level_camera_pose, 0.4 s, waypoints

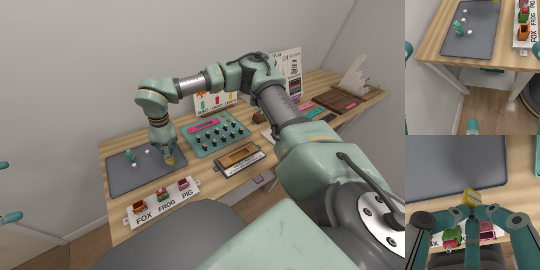R -128 453 352, 0 100 0, 98 0 -22, 7, tips 0 -12 146, 9 5 146, -10 6 146. L -459 364 140, 52 57 63, 84 -21 -50, 142, tips 0 82 147, 71 -41 147, -71 -41 147. Base. Camera 577, 0 72 70, 100 0 0
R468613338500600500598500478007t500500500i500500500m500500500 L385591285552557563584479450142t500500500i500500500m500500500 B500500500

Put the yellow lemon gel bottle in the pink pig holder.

R480609320500600500589500546000t500511494i487492492m514492492
